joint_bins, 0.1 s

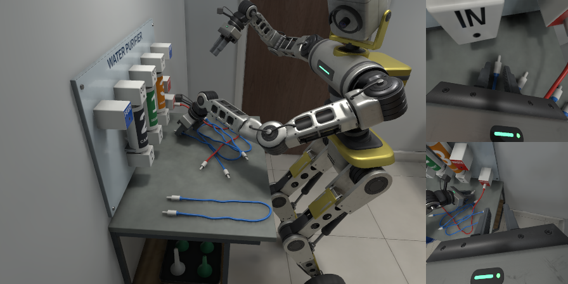R joints 28 74 7 123 -99 88 19, 430 -351 267, 65 16 -74, 24 -97 0, 28. L joints 59 -7 -63 58 -145 62 22, 584 -133 17, 49 -35 -80, -59 -81 0, 28. Torso joints 351. Base. Camera 556 849 616, -9 -83 -55, -100 10 1

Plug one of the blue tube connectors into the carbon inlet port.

128 128 128 128 128 128 128 66 128 128 128 128 128 128 128 64 128 128 128 128
